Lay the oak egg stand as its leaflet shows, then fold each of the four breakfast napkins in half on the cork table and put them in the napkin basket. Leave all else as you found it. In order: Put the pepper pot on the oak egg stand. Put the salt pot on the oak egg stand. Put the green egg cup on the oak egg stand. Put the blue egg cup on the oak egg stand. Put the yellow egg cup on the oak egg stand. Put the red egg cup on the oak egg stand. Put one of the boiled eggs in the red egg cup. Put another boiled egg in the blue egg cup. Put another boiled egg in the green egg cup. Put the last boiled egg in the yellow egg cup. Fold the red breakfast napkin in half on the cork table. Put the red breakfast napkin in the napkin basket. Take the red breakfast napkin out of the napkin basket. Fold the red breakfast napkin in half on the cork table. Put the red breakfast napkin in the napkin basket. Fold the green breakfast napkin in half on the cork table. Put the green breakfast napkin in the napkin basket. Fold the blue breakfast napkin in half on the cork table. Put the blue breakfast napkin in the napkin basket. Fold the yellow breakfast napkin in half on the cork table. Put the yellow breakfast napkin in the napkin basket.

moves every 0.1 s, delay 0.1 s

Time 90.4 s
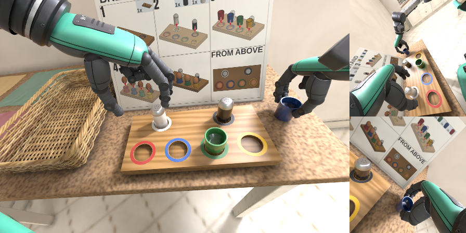C548 R556563310500600500490500599036t515520624i524570625m506572625r490543556l478542551e616525222 L475540296501600501403501476065t515493624i524413626m507413625r490460566l478461559e377524270 E519528

L457498516500491501500
L458499518500491501500
L459499520500491500500e493512480
L459499521500491500500e495512484
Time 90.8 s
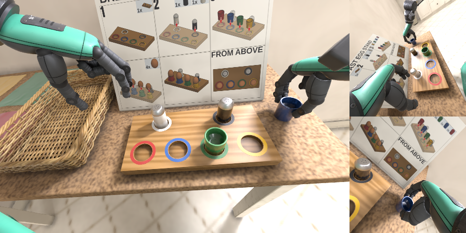C548 R556563310500600500490500599036t515520624i524570625m506572625r490543556l478542551e616525222 L459539302500600500407500464065t515493624i524413626m507413625r490460566l478461559e371530257 E519528

L459499522500491501500e496509488
L460499522500491501500e498506490
L460499521500491501500e498505491
L460499521500491501500e499503492
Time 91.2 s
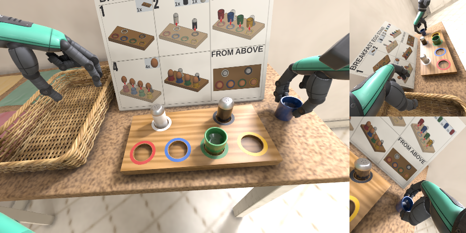C548 R556563310500600500490500599036t515520624i524570625m506572625r490543556l478542551e616524222 L440538313501600500413501450065t515493624i524413626m507413625r490460566l478461559e369534250 E519528

L460499521500491501500e499502494
L459499520501492501500e500502496
L459499520501494501500e500501498
L459499519500496500500e500499501
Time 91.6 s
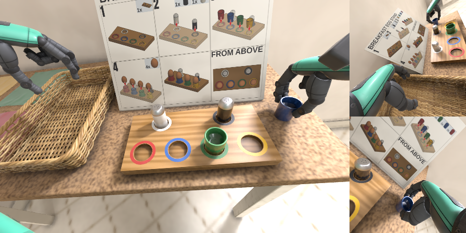C548 R556563310500600500490500599036t515520624i524570625m506572625r490543556l478542551e616525222 L422538322500600500421500439065t515493624i524413626m507413625r490460566l478461559e369535248 E519528

L459500518500497500500e501498503
L459500518e501498506
L459499518500498501500
L458500518500498501500
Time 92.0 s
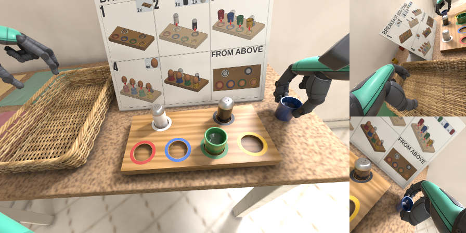C548 R556563310500600500490500599036t515520624i524570625m506572625r490543556l478542551e616525222 L404538331501600500424501436065t515493624i524413626m507413625r490460566l478461559e369535249 E519528

L458500517501498501500
L461500516501498501500
L466499514
L473500511500499501500
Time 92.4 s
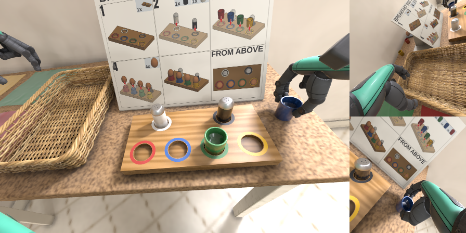C548 R556563310500600500490500599036t515520624i524570625m506572625r490543556l478542551e616524222 L388538337501600500425500434065t515493624i524413626m507413625r490460566l478461559e370532253 E519528

L480500508500499501500
L487499506
hold
hold
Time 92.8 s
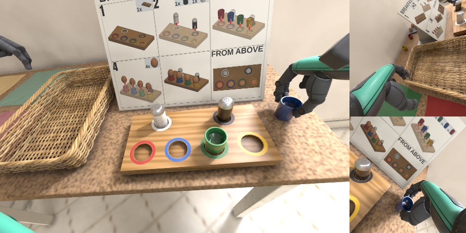C548 R556563310500600500490500599036t515520624i524570625m506572625r490543556l478542551e616524222 L377538342500600500426500433065t515493624i524413626m507413625r490460566l478461559e371530258 E519528

hold
hold
R500492499
R500484499
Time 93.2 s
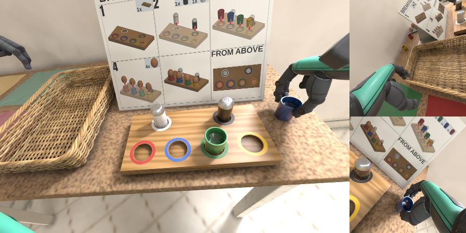C548 R556563310500600500490500599036t515520624i524570625m506572625r490543556l478542551e616524222 L377538343500600500426500432065t515493624i524413626m507413625r490460566l478461559e371530258 E519528

R499476500
R498470499i499494499m501494499
R492468494500499500500
R484470489500497500500
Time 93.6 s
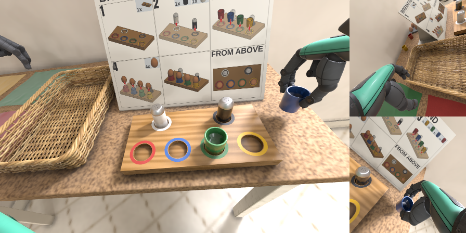C548 R556553310500600500490500599036t515520624i524570625m506572625r490543556l478542551e615522223 L377538343500600500426500432065t515493624i524413626m507413625r490460566l478461559e371530258 E519528

R476479484500493500500
R471489481500489500500
R468494478500487500500
R465495477499488500500
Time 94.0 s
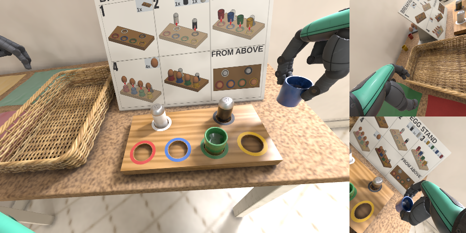C548 R546544304500600501480499598036t515520624i524570625m507572626r490543556l478542551e614518225 L377538343500600500426500432065t515493624i524413626m507413625r490460566l478461559e371530258 E519528

R463496478499488500500e494492511
R463497480500488500500e492490512 L499500500
R462497483500487501500
R461497486500486501500
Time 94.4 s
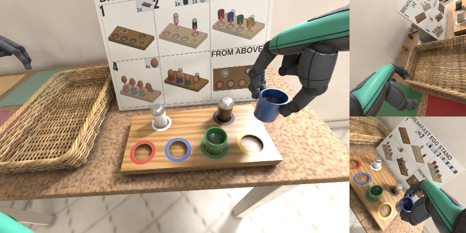C548 R531543295501600500462500593036t515520624i524570625m507572626r490543556l478542551e611515230 L377538343500600500426500433065t515493624i524413626m507413625r490460566l478461559e371530258 E519528

R462499489500486500500
R462499492500485500500
R461499494500485501500
R461499496500485501500 L500499499
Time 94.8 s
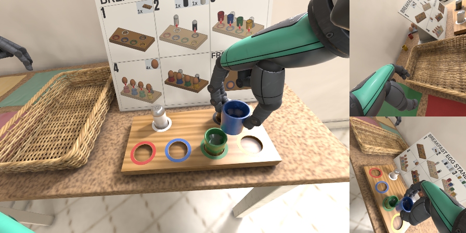C547 R514543290501600500443500582036t515520624i524570625m507572626r490543556l478542551e605514240 L377538343500600500426500433065t515493624i524413626m507413625r490460566l478461559e371530258 E519528

R463500497500485500500e479496524
R465501498500486501500e479496521
R470505498500488501500
R475509498500490501500t502512498
